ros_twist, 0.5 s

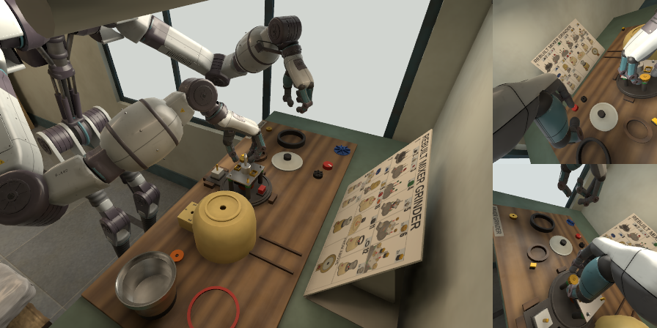R 664 82 115, 0 -1 -100, 78 63 -1, 28, tips 22 34 153, 34 82 155, 9 82 154. L 740 303 197, 0 0 -100, -87 50 1, 13, tips 24 -35 133, 26 -82 136, 9 -55 92. Base. Camera 1026 -507 629, -40 67 -62, 87 50 -2

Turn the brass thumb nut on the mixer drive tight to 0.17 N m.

right_twist: {linear: {x: 0.001, y: 0.000, z: 0.000}, angular: {x: 0.02, y: 0.00, z: 0.43}}
right_gripper: {position: 0.028}
right_thumb: {thumb_x: 0.000, thumb_y: 0.000, thumb_z: 0.000}
right_index: {index_x: 0.000, index_y: 0.000, index_z: 0.000}
right_middle: {middle_x: 0.000, middle_y: 0.000, middle_z: 0.000}
left_twist: {linear: {x: 0.000, y: 0.000, z: 0.000}, angular: {x: 0.00, y: 0.00, z: 0.00}}
left_gripper: {position: 0.014}
left_thumb: {thumb_x: 0.000, thumb_y: 0.000, thumb_z: 0.000}
left_index: {index_x: 0.000, index_y: 0.000, index_z: 0.000}
left_middle: {middle_x: 0.000, middle_y: 0.000, middle_z: 0.000}
cmd_vel: {linear: {x: 0.000, y: 0.000}, angular: {z: 0.000}}
